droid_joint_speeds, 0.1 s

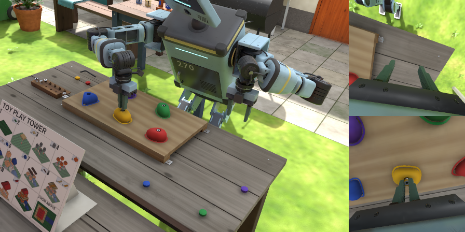R joints 122 27 -84 92 91 -96 71, 540 -109 899, 0 0 -100, 9 100 0, 11. L joints 117 74 -66 129 102 -106 57, 380 336 955, 0 0 -100, 0 100 0, 62. Torso joints 338. Base. Camera 1549 665 1684, -75 -39 -54, -51 85 9

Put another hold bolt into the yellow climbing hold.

[-0.05, 0.01, -0.02, 0.02, -0.05, 0.05, 0.01, 0.93, 0.00, 0.01, 0.00, 0.01, 0.00, 0.00, 0.00, 0.44, 0.000, 0.000, 0.000, 0.00]
